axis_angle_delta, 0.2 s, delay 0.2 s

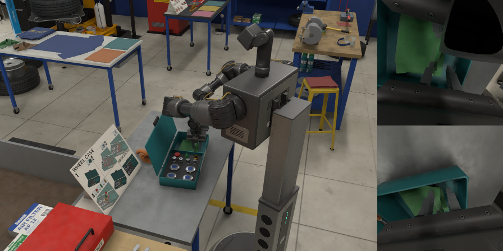R 502 -123 885, -8 15 -99, -87 -49 0, 30. L 465 -56 886, 8 -15 -99, -87 -49 0, 30. Base. Camera -645 1285 2168, 55 -63 -54, -76 -65 -2

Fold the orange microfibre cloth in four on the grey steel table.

right position: 0.9 -0.7 5.7; rotation: -0.47 -0.09 0.88 0.5
left position: -0.3 1.2 5.8; rotation: 0.41 0.91 -0.05 0.4
base: 0.0 0.0 0.0
